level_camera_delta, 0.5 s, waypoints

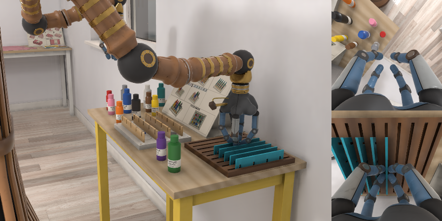R 255 480 1285, 0 100 0, 34 0 94, 18, tips 0 -19 178, 18 0 178, 0 18 178, -18 0 178. L -257 269 1937, -9 99 -5, -95 -11 -31, 37, tips 0 28 179, 28 0 179, 0 -28 179, -28 0 179. Base. Camera 1351, 0 27 96, 100 0 0

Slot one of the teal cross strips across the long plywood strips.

R500500500500500500482t500504500i494500499m500496499r504500499 L500500500500500500501t500500500i500500500m500500500r500500500 B500500500
